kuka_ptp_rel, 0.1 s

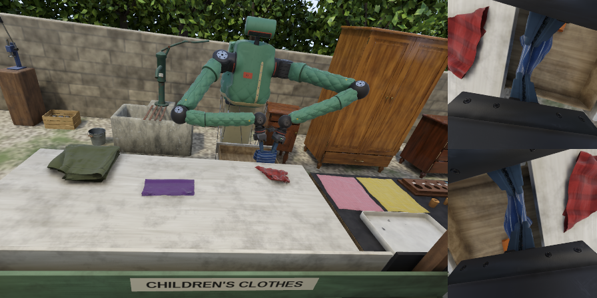R joints 52 32 -81 123 46 -82 -5, 561 48 861, 19 24 -95, 98 0 20, 3. L joints 92 46 -126 129 53 -51 5, 564 123 859, 19 -23 -96, -98 1 -20, 4. Torso joints 762. Base. Camera 1838 -406 1565, -86 14 -48, 9 99 12

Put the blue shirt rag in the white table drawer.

R: PTP_REL {A1 -0.59, A2 0.02, A3 0.12, A4 0.13, A5 2.03, A6 -0.12, A7 0.15}
R: GRIP(4.5)
L: PTP_REL {A1 -1.51, A2 0.52, A3 1.55, A4 0.07, A5 3.21, A6 -1.23, A7 -1.71}
L: GRIP(0.0)
SET_torso({t1 3.4})
